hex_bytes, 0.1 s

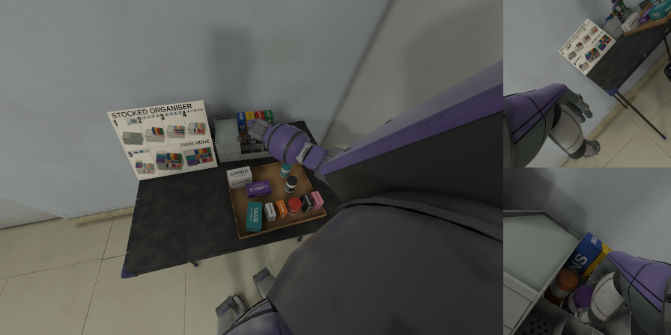R 3 582 591, -3 97 22, -14 -23 96, 23, tips 15 20 124, 15 71 126, 7 45 63, -10 43 56. L -466 536 -199, -18 96 20, 2 21 -98, 40, tips 15 -19 124, 24 -74 125, 6 -75 125, -10 -40 66. Base. Head -35 55. Camera 1416, 0 82 57, 100 0 0

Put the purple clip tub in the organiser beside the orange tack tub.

800800800800800800C368007D9800801828801800800800800800800800800800800800800951800800800800800800800800800800800800800800800800800
